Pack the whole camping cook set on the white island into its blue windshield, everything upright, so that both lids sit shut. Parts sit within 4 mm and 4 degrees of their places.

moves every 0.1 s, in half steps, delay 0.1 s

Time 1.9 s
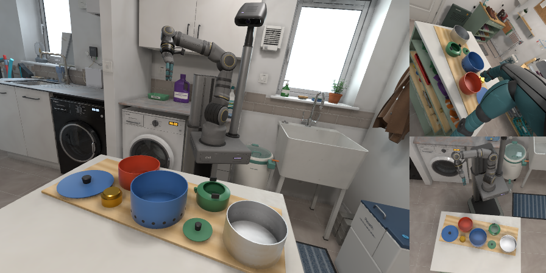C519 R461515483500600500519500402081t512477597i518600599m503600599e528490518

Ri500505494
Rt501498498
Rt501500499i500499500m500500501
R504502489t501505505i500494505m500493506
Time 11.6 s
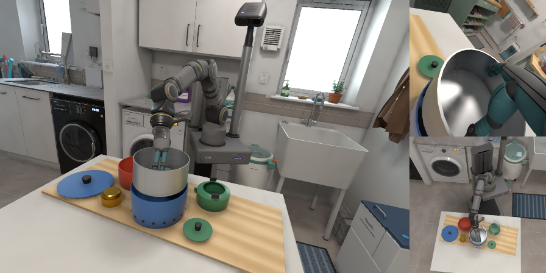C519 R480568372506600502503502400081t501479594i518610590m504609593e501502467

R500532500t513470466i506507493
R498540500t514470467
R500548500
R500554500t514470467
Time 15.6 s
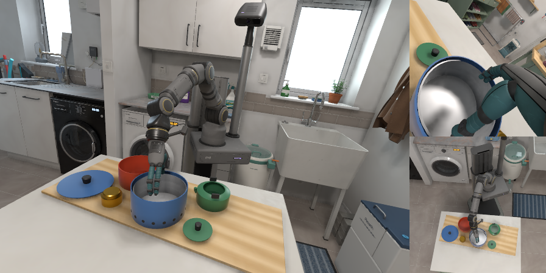C519 R475576375506600502495503400081t513496604i518586603m504592602e500502467

R453476568501540504500
R452492572501540504500i500510497
R452500572501540504500
R452502574501540506500
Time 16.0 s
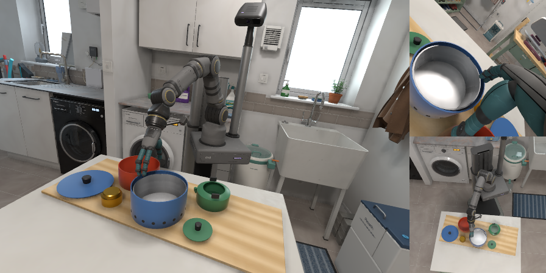C519 R468573386504600501473502404081t513486600i518594601m504595602e504497474

R450502574501540506500
R450502574501540506500t500499500
R450504570501536504500
R460502556501526504500
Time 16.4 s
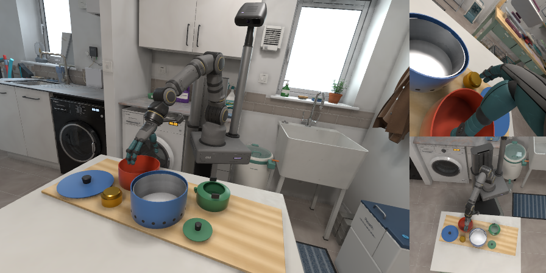C519 R457574401501600500447500415081t513484600i518594601m504596602e510492481

R470502543500514502500
R483500523
R493500509
hold
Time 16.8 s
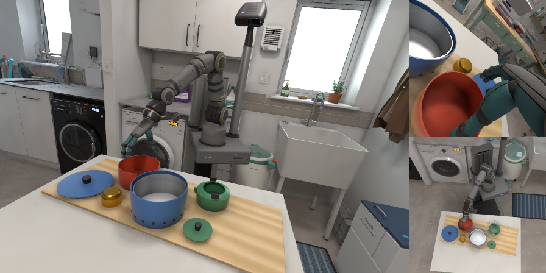C519 R453574407500600499442500419081t513484600i518594601m504596602e510491484

R500500500
hold
R500502500
R500512500
R500526500
R500548500
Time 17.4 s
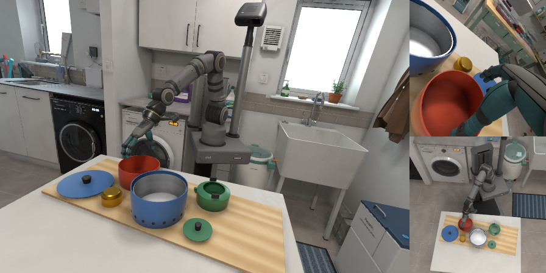C519 R453575407500600500442500419081t513484600i518594601m504596602e510491484

R500568498
R500576500
R500572500500502500500
R500554500
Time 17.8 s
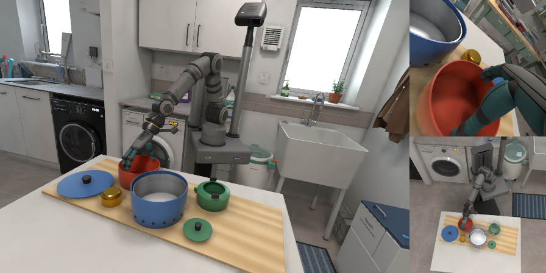C519 R453589407500600500442500419081t513484600i518594601m504596602e505494478

R502534498t500497498i500504498m500503498
R500516498t501491495i500509494m500509494
R500506500t499489493i500512492m500512491
Rt500489492
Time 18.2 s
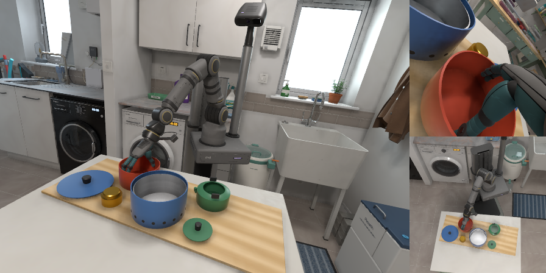C519 R453593407500600500441500419081t513482599i518603596m504598599e503496477

Rt498488490m499512492
Rt500485487i500504497m499514492
Rt501483486m499515491
Rt502481484i501505496m498517490
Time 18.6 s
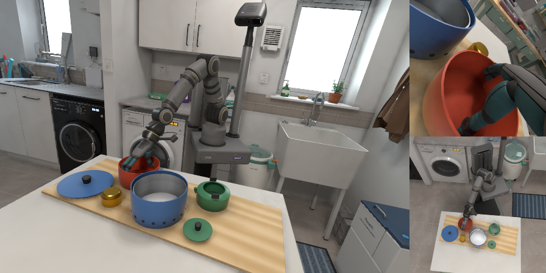C519 R453593407500600500441500419081t511483598i517604594m504599597e503496477

Rt502479483m498518489
Rt502477482i501506496m498520488
Rt503475481m498522487
Rt503474479i501507496m498523486
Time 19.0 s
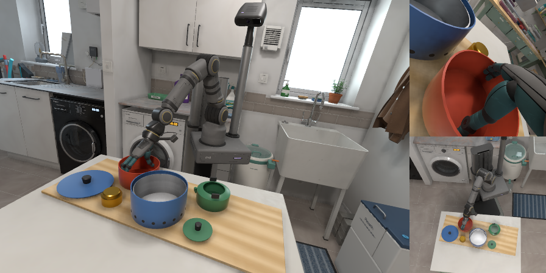C519 R453593407500600500441500419081t511483598i517604594m504599597e503496477

Rt501472475i501507495m497524485
Rt504470472i501507495m497525483
Rt506469470m497525482
Rt502469469i501508495m497527481
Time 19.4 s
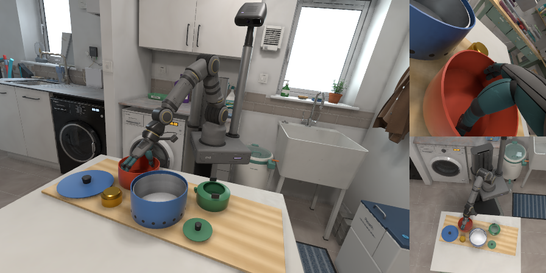C519 R453593407500600500441500419081t514484598i517605593m504600597e503496477

Rt496469469i501508494m497528480
Rt493469469m496529478
Rt493469470i501509494m496530477
Rt496469470i502509494m496530476
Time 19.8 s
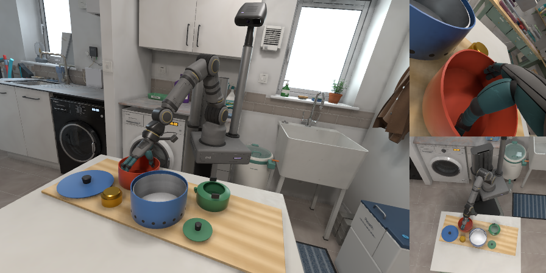C519 R453593407500600500441500419081t512484599i517605593m504601597e503496477

Ri502509494m496530475
Rt499468470
Ri502509493m496530475
Ri503509493
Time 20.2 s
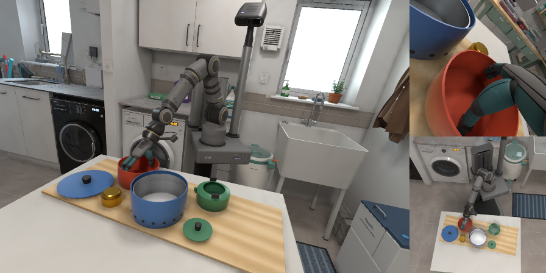C519 R453593407500600500441500419081t511485599i517607593m504603596e503496477

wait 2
Rt499467470i503508494
Rm495528475
hold
R500494500m495527475
R500482500
R500456498i504508494
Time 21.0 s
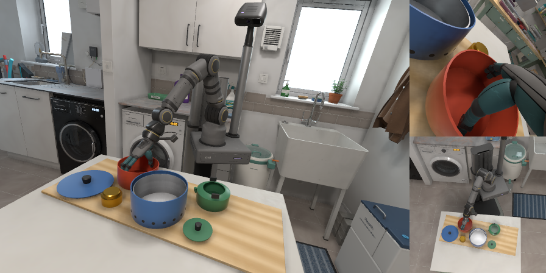C519 R453593407500600500441500419081t510486600i517608592m504605596e503496477

R500428498
R502402498i504507494m495527476
R502388498
R510394488
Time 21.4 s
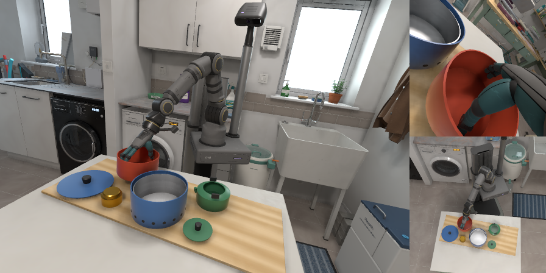C519 R453582407500600500441500419081t510487600i517608592m504605596e508493481

R524412468502500500500i504507495
R542440443
R557470421502500498500
R567496407i504507496
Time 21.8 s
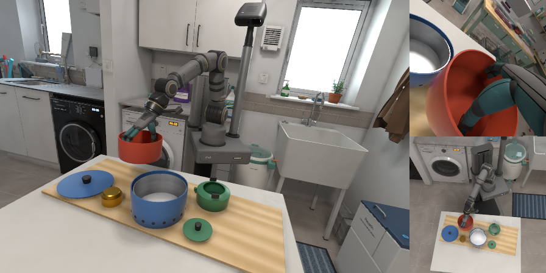C519 R458565400500600501441501419081t510487600i517608591m504605596e513491483

R573514402
R573520404t499467470
R571522407i505506495
R559518421m494526476
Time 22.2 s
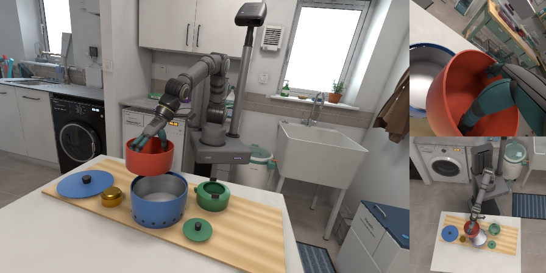C519 R470566385501600501441502419081t510487600i517608593m504605596e515494474

R544514441
R527508466t500467471
hold
R503500495i503506495
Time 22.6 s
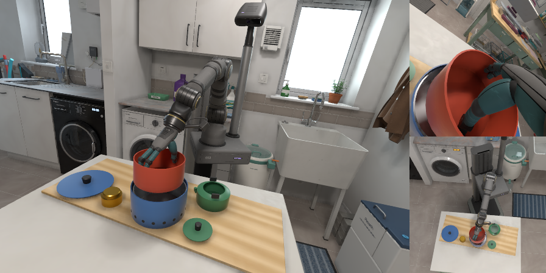C519 R479569373501600501441502419081t510487600i519607592m503605595e517499466

hold
Rm495526476
hold
Ri502506496m496527477
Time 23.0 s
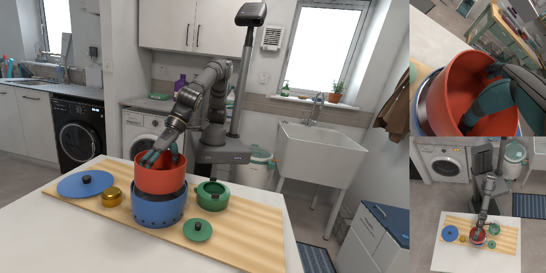C519 R479569373501600501441501419081t510487600i519607592m502605595e517499466

Rm497527477
Rm497527476
hold
hold
Ri501506496
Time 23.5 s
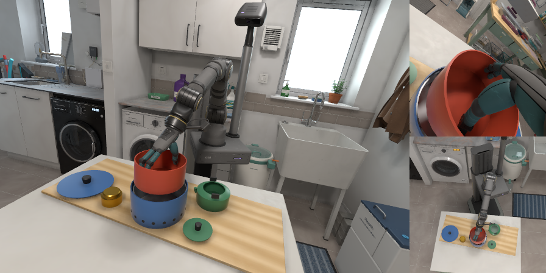C519 R479569373501600501441501419081t510487600i519608592m503605595e517499466

Rm498527476
hold
hold
Ri501505496
hold
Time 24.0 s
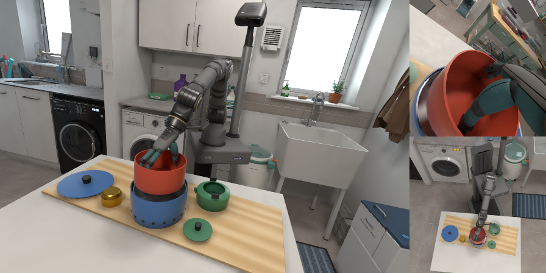C519 R479569373501600501441501419081t510487600i519608592m503605595e517499466

hold
Rt500467471i500505496m499527476
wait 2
Rm499528476
hold
Ri499505497
hold
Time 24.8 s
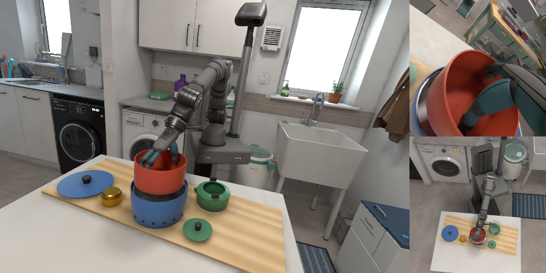C519 R479569373501600501441501419081t510487600i519608592m503606595e517499466

Rt500467471m499527476
Ri499504497
hold
Rm500526476
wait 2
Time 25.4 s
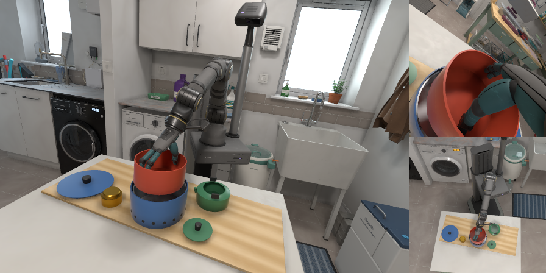C519 R479569373501600501441501419081t510487600i518608592m504606595e517499466

Ri499503497
hold
hold
Rm498525477
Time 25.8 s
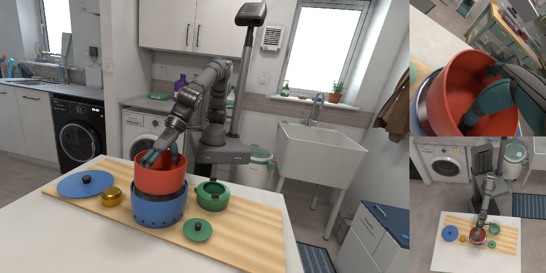C519 R479569373501600501441501419081t510487600i517608591m504606595e517499466

Ri500502498
hold
Ri500502499
hold
Rm497526477
hold
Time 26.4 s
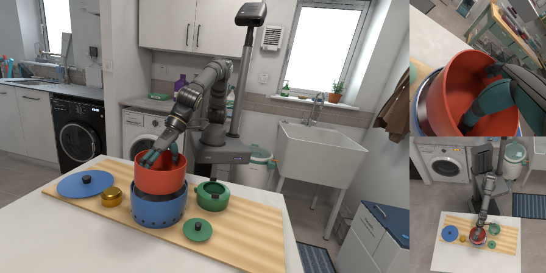C519 R479569373501600501441501419081t510487600i517608591m504605595e517499466

Ri501501499
hold
hold
Ri501501500
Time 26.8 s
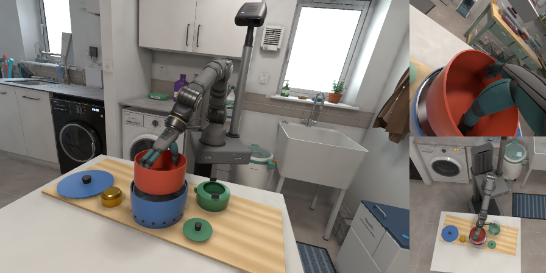C519 R479569373501600501441501419081t510487600i517608591m504605595e517499466

hold
Ri502501500
hold
hold
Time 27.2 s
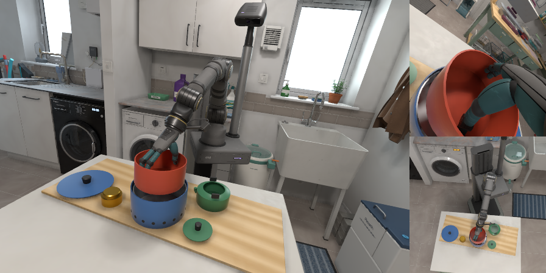C519 R479569373501600501441501419081t510487600i518608592m504605595e517499466

Ri501501500
R500500500
R502508498502500498500i500500499
R501518496504500497500
R501526496
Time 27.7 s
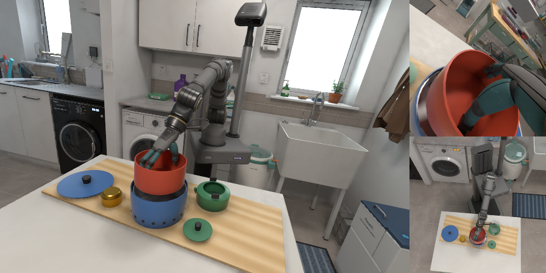C519 R479570373501600501441502419081t510487600i518607592m504605595e517499465

R501532496
R502538498502500500500i500500501
R500544500
R500550500m498527476
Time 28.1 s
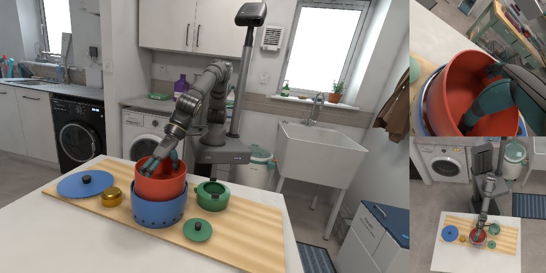C519 R480576372502600503441504419081t510487600i518608592m503605595e517501462

R498554500i499500500
R498558500
R498556500
R500546500
